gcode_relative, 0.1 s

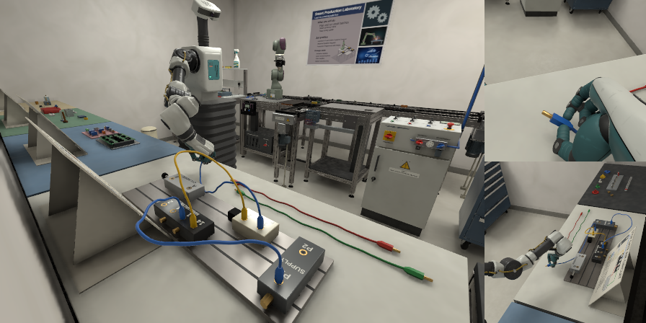R 485 -447 43, -32 11 -94, 67 73 -15, 2, tips 18 35 106, 19 57 108, 6 46 61, -10 42 56, -22 42 50. Base. Camera 1145 -951 385, -62 69 -38, 74 67 0

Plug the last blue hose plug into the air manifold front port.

G91 G1 X-2.3 Y-4.0 Z4.1 A-1.4 B2.4 C-2.7 S0.0
M100 (ring) -1.0 0.6 -0.4
